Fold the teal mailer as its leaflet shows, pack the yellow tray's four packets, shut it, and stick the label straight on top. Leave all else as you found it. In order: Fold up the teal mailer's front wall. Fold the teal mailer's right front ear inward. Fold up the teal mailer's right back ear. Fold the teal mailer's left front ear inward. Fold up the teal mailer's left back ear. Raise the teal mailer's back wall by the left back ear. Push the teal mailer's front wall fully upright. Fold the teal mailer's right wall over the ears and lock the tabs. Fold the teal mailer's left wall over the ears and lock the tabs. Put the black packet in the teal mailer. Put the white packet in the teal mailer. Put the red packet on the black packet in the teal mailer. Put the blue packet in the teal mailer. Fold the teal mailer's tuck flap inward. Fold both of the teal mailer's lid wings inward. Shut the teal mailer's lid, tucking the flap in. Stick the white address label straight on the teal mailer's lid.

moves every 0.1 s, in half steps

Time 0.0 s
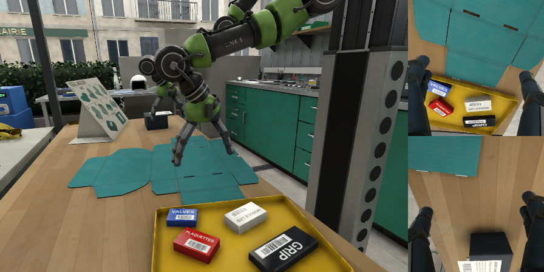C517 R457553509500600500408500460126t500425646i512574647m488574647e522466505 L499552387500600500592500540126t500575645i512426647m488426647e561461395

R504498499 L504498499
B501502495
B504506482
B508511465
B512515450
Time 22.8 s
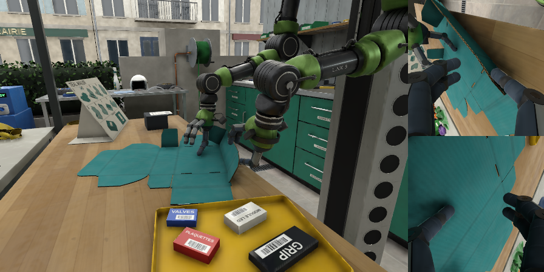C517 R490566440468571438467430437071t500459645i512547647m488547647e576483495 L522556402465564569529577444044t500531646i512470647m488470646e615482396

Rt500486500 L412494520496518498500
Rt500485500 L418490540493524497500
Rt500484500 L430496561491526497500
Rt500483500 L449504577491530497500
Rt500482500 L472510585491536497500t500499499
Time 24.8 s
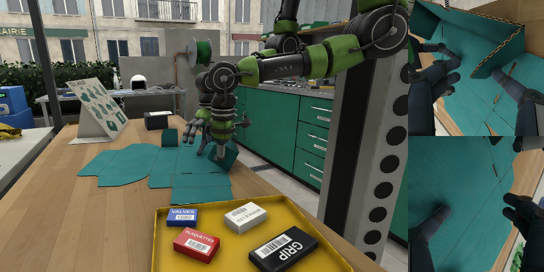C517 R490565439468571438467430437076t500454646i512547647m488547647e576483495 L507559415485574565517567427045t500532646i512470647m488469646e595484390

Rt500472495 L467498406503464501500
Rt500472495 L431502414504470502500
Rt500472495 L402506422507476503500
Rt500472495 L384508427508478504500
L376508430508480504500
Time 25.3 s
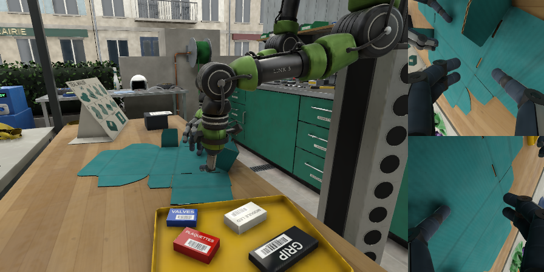C517 R490565439468571438467430437077t500453646i512547647m488547647e576483495 L493559398470572563531570435045t500532646i512470647m488469646e586484389

Rt500471494 L378510436508480504500
L384514442506480505500
L403524458505484504500
L427536483502488503500
L456536499501492502500
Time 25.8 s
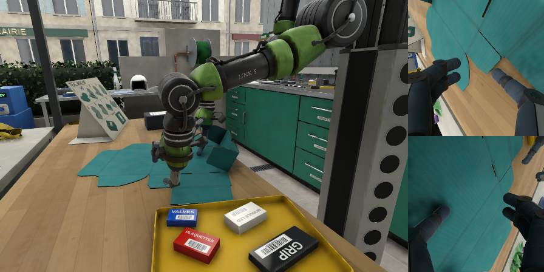C517 R490565439468571438467430437078t500452645i512547647m488547647e576483495 L471563387460567563536574443045t500532646i512470647m488469646e563478382

L477526506
Rt500471495
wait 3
Rt500470495
hold
Rt500470494 L498500504
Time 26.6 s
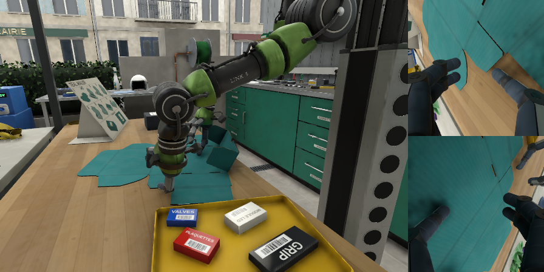C517 R490565439468571438467430437079t500452646i512547647m488547647e576483495 L468566388459567562537574444045t500532646i512470647m488469646e559476381

hold
hold
hold
hold
L498510504
L498516504502498499500
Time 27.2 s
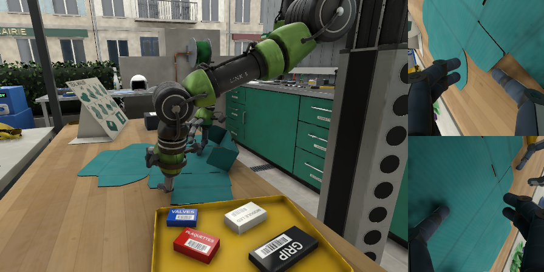C517 R490565438468571438467430437079t500452645i512547647m488547647e576483495 L468566388459567562537574444045t500532646i512470647m488469646e559476382

L498516511
L499510516
L498504521
L498498521
L498484518t500500499
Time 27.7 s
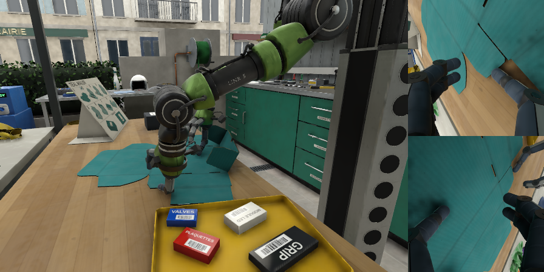C517 R490565438468571438467430437079t500451645i512547647m488547647e576483495 L468568390458567562538574445046t500533646i512470647m488469646e557476382

L500468517
L501456519t500497499
L500450524t500495499
L500450532t500494499
Rt500471494 L501454536
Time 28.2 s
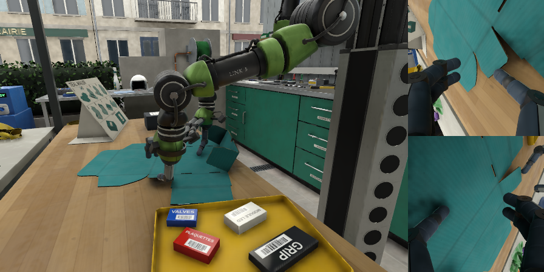C517 R490565438468572438467430436079t500451645i512547647m488547647e576483495 L467559393458568561538574444047t500534645i512470647m488469646e563478385

L500464534503500501500t500494500
L500476524
L501494497t500497501
L499514471
L500536461t500500501
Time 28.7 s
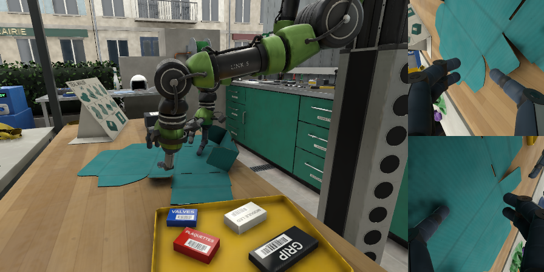C517 R490565438468571438467430437079t500451645i512547647m488547647e576483495 L468555394458567561537574444042t500528645i512470647m488469646e565479385

L500550466t500502500
L501560477t500503500
L501562487
L492544510495504496500
L488522535491510494500
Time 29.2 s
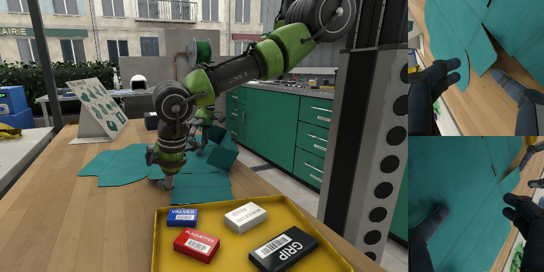C517 R490565438468571438467430437079t500451645i512547647m488547647e576483495 L467567390459567562537574444045t500531645i512470647m488469646e557475382

L484496555488516494500
Rt500472495 L487478562489520495500
L491460565493524497500
L494448568496528498500
L496450576499530498500
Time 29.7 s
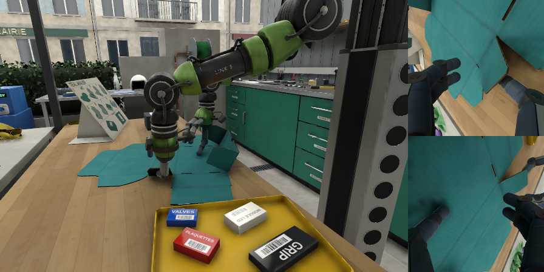C517 R490565438468571438467430437079t500451645i512547647m488547647e576483495 L465562401470572563531570435045t500532645i512470647m488469646e555475386

L497460583500532500500
L497482587497532499500
L497502587492532498500
L498522582482528495500
L497534573474526494500t500498500
